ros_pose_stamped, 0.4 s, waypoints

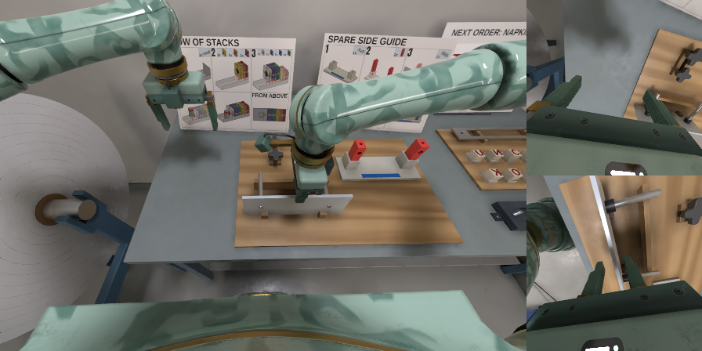R 353 -92 1000, 0 1 -100, 100 -2 0, 36. L 517 167 1058, -1 1 -100, -1 -100 -1, 110. Base. Camera 130 -2 1385, 57 -2 -82, -3 -100 0
right_pose: {position: {x: 0.3525, y: -0.0916, z: 1.0003}, orientation: {x: -0.713, y: -0.701, z: -0.001, w: 0.003}}
right_gripper: {position: 0.0359}
left_pose: {position: {x: 0.5168, y: 0.1673, z: 1.0581}, orientation: {x: -1.000, y: 0.003, z: 0.003, w: 0.006}}
left_gripper: {position: 0.1100}
base: {forward: 0.0000, left: 0.0000, turn_left: 0.000}

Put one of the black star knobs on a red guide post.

right_pose: {position: {x: 0.3519, y: -0.0925, z: 0.9506}, orientation: {x: -0.713, y: -0.701, z: -0.001, w: 0.004}}
